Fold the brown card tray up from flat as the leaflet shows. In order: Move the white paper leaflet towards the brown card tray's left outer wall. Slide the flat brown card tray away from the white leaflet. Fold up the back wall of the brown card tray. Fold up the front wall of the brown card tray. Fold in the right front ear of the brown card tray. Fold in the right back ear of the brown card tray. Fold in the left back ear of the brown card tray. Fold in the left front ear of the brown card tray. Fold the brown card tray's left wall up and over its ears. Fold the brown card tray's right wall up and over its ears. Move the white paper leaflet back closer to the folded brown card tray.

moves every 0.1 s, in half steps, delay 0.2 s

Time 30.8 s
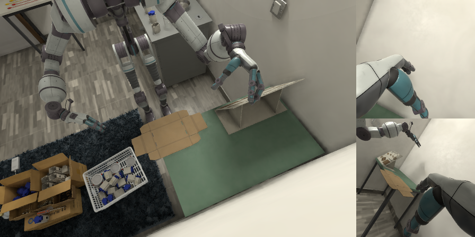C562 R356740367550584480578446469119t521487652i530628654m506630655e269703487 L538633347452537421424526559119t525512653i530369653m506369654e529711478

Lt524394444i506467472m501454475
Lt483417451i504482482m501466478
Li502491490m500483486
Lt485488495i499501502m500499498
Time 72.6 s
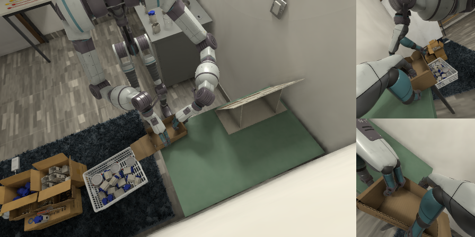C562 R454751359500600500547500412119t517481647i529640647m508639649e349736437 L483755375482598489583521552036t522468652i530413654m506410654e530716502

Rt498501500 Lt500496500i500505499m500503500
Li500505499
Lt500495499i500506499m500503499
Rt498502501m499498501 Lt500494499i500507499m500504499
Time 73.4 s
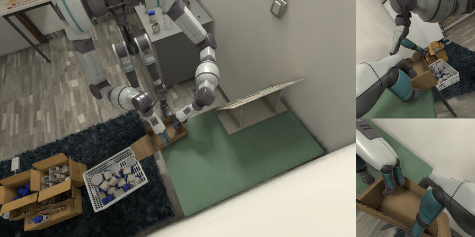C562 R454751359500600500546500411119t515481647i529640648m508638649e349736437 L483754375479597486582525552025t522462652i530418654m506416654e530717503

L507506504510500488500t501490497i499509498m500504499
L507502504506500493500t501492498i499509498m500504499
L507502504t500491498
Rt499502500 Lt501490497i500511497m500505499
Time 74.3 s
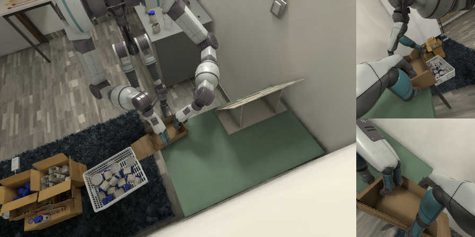C562 R454751359500600500547500412119t516482647i529640647m508638649e349736437 L484755376485598491583517553017t522458652i530421654m506419654e532715501

Lt502484495i499514496
Rt497501500i500498500 Lt502483494
Lt502482494i499515495m500507498
hold
Lt502480493i500516494
hold
Rm499497500 Lt503479492i500517494m501508497
hold
Lt503477492i500518494m500509497
hold
Ri500500501 Lt503476490i500519493
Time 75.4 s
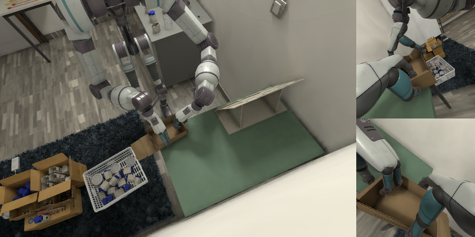C562 R454751359500600500547500412119t516481647i529639647m507638649e349736437 L484755376485598491583517553016t522457651i530421654m506420654e532715501

Ri501500500
Rt498502500i500499500 Lt503474489i499521492m501510496
Ri500499500 L501504502499500502500
L503502503496500505500t503473489i499522492
L505500504493500510500
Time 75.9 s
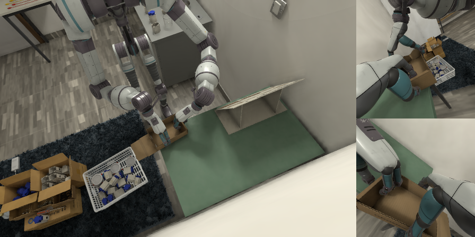C562 R454751359500600500547500412119t516482647i529640647m507638649e349736437 L484755376485598491583517553016t522457651i530422654m506420654e532715501

L505498504492500514500t503472489m500511496
Rm500498501 L503498503492500512500t503472489i500522492m500511497
L502498501
R500500500 Lt503476490i499519493m500508498
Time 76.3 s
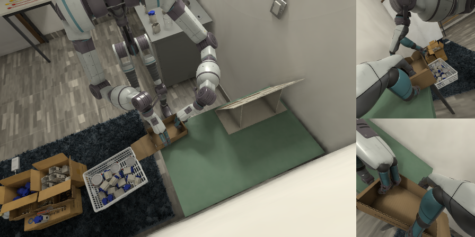C562 R454751359500600500547500412119t515482647i529639647m507637649e349736437 L485755376478597487582525552010t522454651i530424653m506423653e531716504

L498500499499500502500t503475489i499520492m500509496
Rt501500500 Li499521492m501510496
Ri500501500 L500500500t503474489m501510496
hold
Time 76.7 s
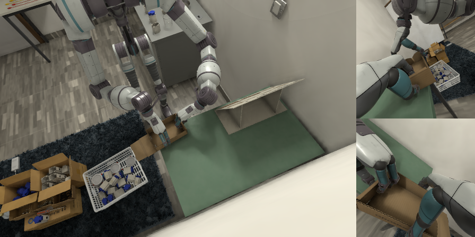C562 R454751359500600500546500411119t514482647i529639647m507638650e349736437 L485755376476596485581529551004t522451650i530427653m506426653e530717505

Rt501501500
Rt502501500i500499500
Rm501498500 L498502499501500496500
L498508499505500491500
Rt501500501 L496510499508500488500
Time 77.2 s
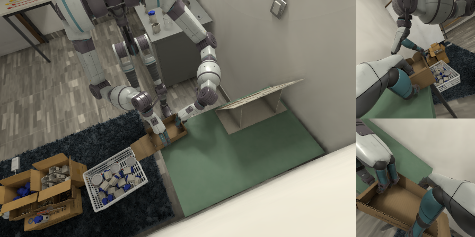C562 R454751359500600500547500411119t515482647i529640647m507638650e349736437 L485755376476596485581529551004t522451651i530428654m506426653e530717505

Rt501500501 L497510497508500488500
L497516497508500486500
L498520499510500486500
L498520499507500490500
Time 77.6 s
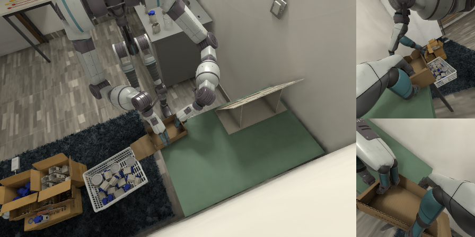C562 R454751359500600500547500412119t515482647i529640647m508637649e349736437 L484755376483598489583520552003t522451651i530428653m506426653e531715503

Rm501499501 Lt504472488
hold
L502522501
Rt506497500i501500500m498499500
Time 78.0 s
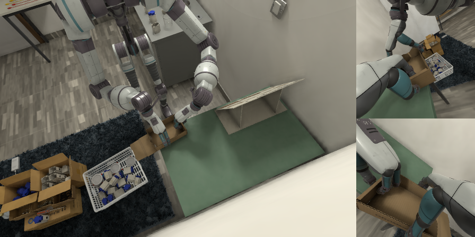C562 R454751359500600500546500411119t516482647i529640647m508638649e349736437 L484755376490599493584512553003t522451651i530429653m506427653e532714500

R501466498t505511504i501491503m498495501 L502518501
R501422498500498500500t504525506i500482506m498490502 L502514501
R494418492499488498500t501535506i500478506m499487502 L500512500
R480448484497476497500m499488502 L500508500
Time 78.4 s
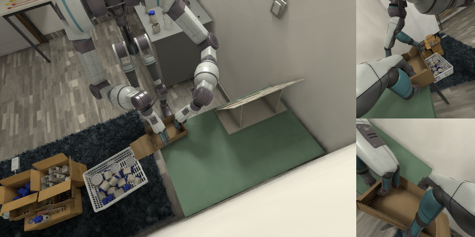C562 R454746359500600500547500412119t521484649i530636649m507637650e350736437 L484755376490599493584512553003t522452651i530429653m506427653e532714500

R465470477495470494500t495530503i498480504m500487502 L515508498502498499500
R463476477495466494500t499525502i499483504m500485504 L531508492
R468486480495466494500t501520503i500484506m500486503 L544508486
R506504502500504500500t501486499i501501501m500496501 L498502501500500500500
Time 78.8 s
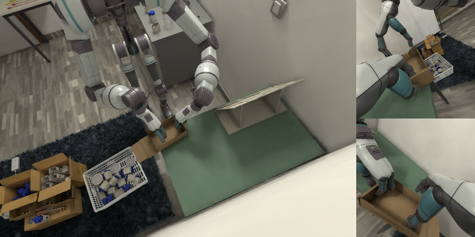C562 R450736356503600497561496421084t521515654i529615654m506624652e344733430 L486755375490599493584512554003t522451651i530428654m506427653e533714500

Rt500484498i501502497m500498500
Rt500485497i500507496m500497500
Rt500500499i500501498m500492500
Rt500506500i500496500m500489500
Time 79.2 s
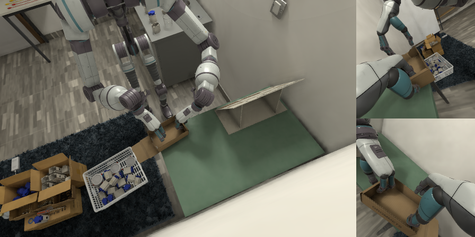C562 R450736356504600496563495422083t522509654i530610655m506616655e342732429 L486755375490599493584512554003t522451651i530428654m506427653e533714499

Rt500510500i500491500m500489500
Rt500510500i500490500m500489500 L500502500
Rt500509500i500489500m500489500
Rt500507500i500489500m500495500
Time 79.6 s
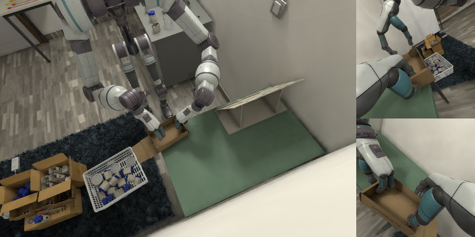C562 R449736356504600496563495422068t522516654i530605655m506603655e342732429 L486755375490599493584512554003t522451651i530428654m506427653e533713499

R492498493500492500500t499501500i500495500m500495500 L511504497
R482494489499482498500t500502500i500495500m500496500 L523504492500498500500
R476490483497476495500t500508498i500493499m500496499 L532506489
R476492483497474495500t500500499i500499500m500499500 L533508487500498500500
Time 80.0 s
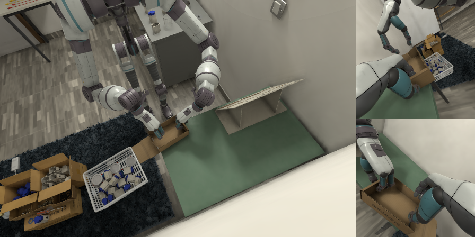C562 R448735355504600496566495425051t521522654i530594655m506594655e341732428 L488755375490599493583512554003t522451651i530428654m506427653e533713499

R474494482495472494500t500499500i500500501 L537508486
R471496479495468494500t500498500i500501500 L541508487500498500500
R478498483497478495500t500500501 L532508491
L514508496502498501500
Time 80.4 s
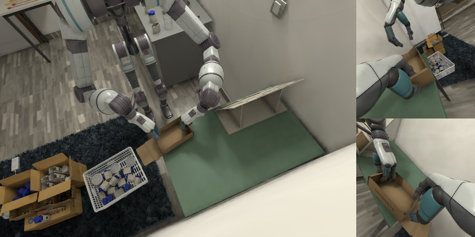C562 R443733352508600494579490440047t521524653i530592655m506592655e331728424 L495755372490599493583513555003t522451651i530428654m506427653e534712498

R500500500501498498500 L504508499
hold
Lt503473487i500522491
hold
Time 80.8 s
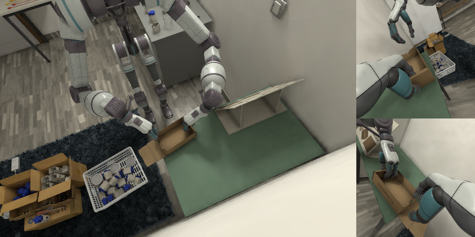C562 R441733351510599494583488446046t521525654i530591654m506592655e325725422 L497755371489599493582513556003t522451651i530428654m506427653e535711497

hold
R488502490499486496500 L502506501t501483494i498513495m500506498
R474502482496472491500 L501504502t500497499i499502499m500501500
R464502473496468486500 L500502500t499500500i499500500m500499500
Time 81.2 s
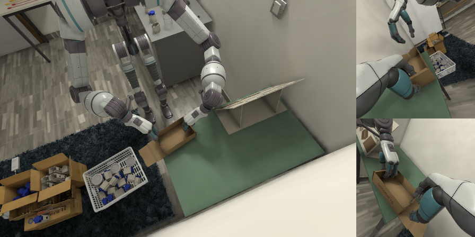C562 R441733351511599494584488447046t521525654i530591654m506592655e325725422 L497755371489599493582513556003t523451651i532428654m506426653e535711497

R462504472496470484500 L500500500t500501500i500499500
R462506472497470482500 L500498500
R464508473497468482500 L500498500501500498500t500500499i500499500m500499500
R462512472497468482500 L497500497504500495500t500503500i500496500m500496500
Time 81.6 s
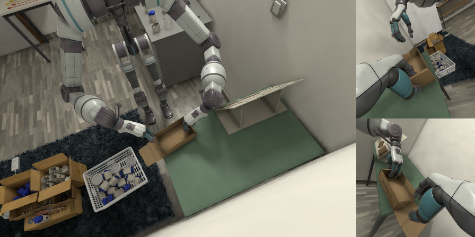C562 R434733345521598494592478468046t521525654i530591654m506592655e314720420 L498755371489599494582512556007t523453652i531426654m506425653e535711497

R461512470497470482500 L493502494507502490500t499512501i499491500m500490500
R461516468497470482500 L490504493508502488500t499518501i499488500m500488500
R465518469496472484500 L490504493508502488500t499517501i499488500m500488501
R478512481499482489500 L490504493508502486500t500513501i499489500m500489501
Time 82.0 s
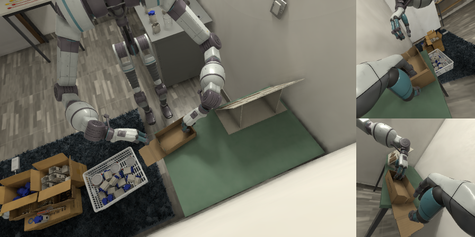C562 R427735340535594498593465491046t521525654i530591654m506592655e307715418 L497755370495600497583506556022t522460652i531419654m506418653e535710495

L490502491508502488500t500510501i500491501m500491501
L487502494507502490500i500495500m500495500
R499502502499500502500 L486504492507500492500m500499500
L486506492504500493500
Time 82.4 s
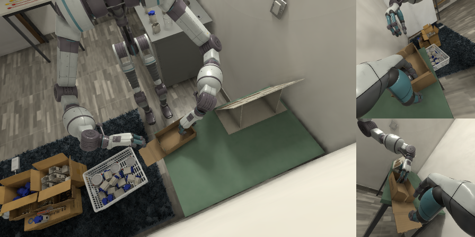C562 R423737337541591501591459501046t521525654i530591654m506592655e307714417 L495756369504600503584496555052t522478653i530405655m506404655e535709489

L490508493504500495500
L495514496
L498520499
L499520502
